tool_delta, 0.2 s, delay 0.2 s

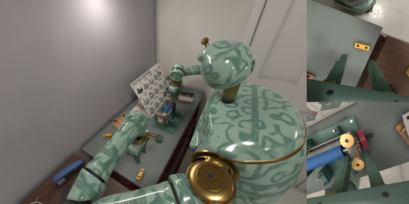R 131 587 789, 0 100 0, 63 0 78, 32. L -73 562 350, 0 100 0, -40 0 -92, 44. Base. Camera 1514, -2 61 79, 100 3 0

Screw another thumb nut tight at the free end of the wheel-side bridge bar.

R501500500500500388500 L500500500 B500500500
